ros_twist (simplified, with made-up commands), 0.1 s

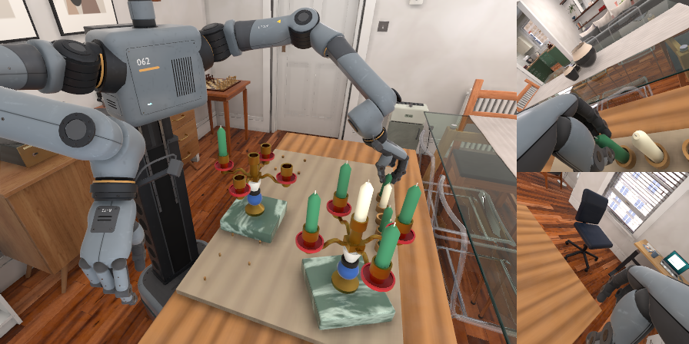R 520 -363 182, 0 1 -100, 66 -75 -1, 28, tips 16 16 123, 26 76 125, 6 43 75, -13 40 67. L 687 345 99, 1 0 -100, -67 -74 -1, 11, tips 16 -32 123, 25 -61 125, 6 -58 124, -13 -40 61. Base. Camera 869 -441 567, -57 63 -53, 75 67 -1

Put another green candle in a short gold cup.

right_twist: {linear: {x: 0.000, y: 0.000, z: 0.000}, angular: {x: 0.00, y: 0.00, z: 0.00}}
right_gripper: {position: 0.027}
right_thumb: {thumb_x: 0.000, thumb_y: 0.000, thumb_z: 0.000}
right_index: {index_x: 0.000, index_y: 0.000, index_z: 0.000}
right_middle: {middle_x: 0.000, middle_y: 0.000, middle_z: 0.000}
right_ring: {ring_x: 0.000, ring_y: 0.000, ring_z: 0.000}
left_twist: {linear: {x: -0.008, y: -0.002, z: 0.098}, angular: {x: 0.00, y: 0.00, z: 0.00}}
left_gripper: {position: 0.000}
left_thumb: {thumb_x: 0.000, thumb_y: 0.012, thumb_z: 0.001}
left_index: {index_x: 0.000, index_y: 0.000, index_z: 0.000}
left_middle: {middle_x: 0.000, middle_y: 0.000, middle_z: 0.000}
left_ring: {ring_x: 0.000, ring_y: -0.010, ring_z: -0.014}
cmd_vel: {linear: {x: 0.000, y: 0.000}, angular: {z: 0.00}}
